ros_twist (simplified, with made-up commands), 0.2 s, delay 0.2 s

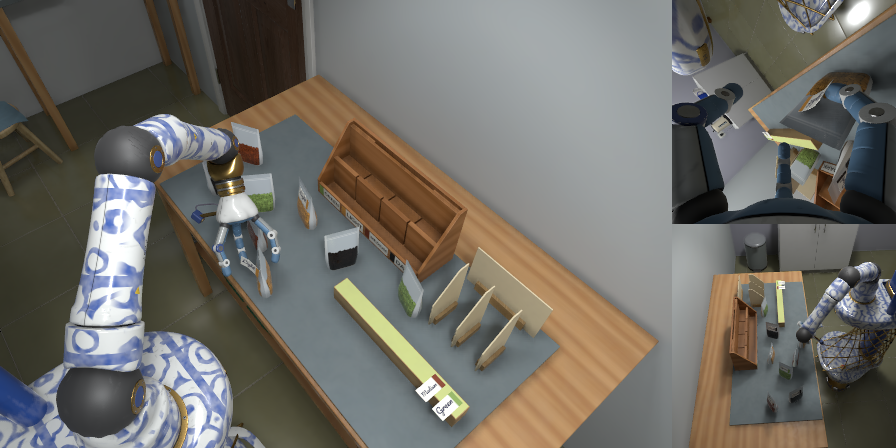R 408 181 147, -30 -62 -72, 90 7 -43, 102, tips 0 -59 147, 51 29 147, -51 30 147. Base. Camera 134 -408 1078, 41 45 -79, 74 -67 0

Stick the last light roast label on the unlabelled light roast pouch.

twist: {linear: {x: 0.028, y: -0.011, z: -0.006}, angular: {x: 0.00, y: 0.00, z: 0.00}}
gripper: {position: 0.102}
thumb: {thumb_x: 0.000, thumb_y: 0.000, thumb_z: 0.000}
index: {index_x: 0.000, index_y: 0.000, index_z: 0.000}
middle: {middle_x: 0.000, middle_y: 0.000, middle_z: 0.000}
cmd_vel: {linear: {x: 0.000, y: 0.000}, angular: {z: 0.00}}
